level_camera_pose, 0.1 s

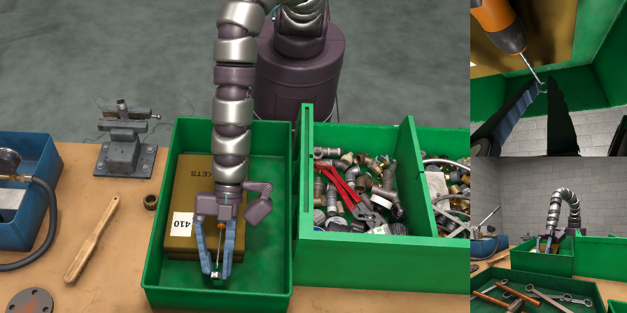R -37 1040 537, -7 75 -66, 100 0 -10, 24. Camera 1127, -1 76 65, 100 1 0
R491760384493575434600500490024

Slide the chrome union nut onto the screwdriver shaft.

R491761386493575434599501490000
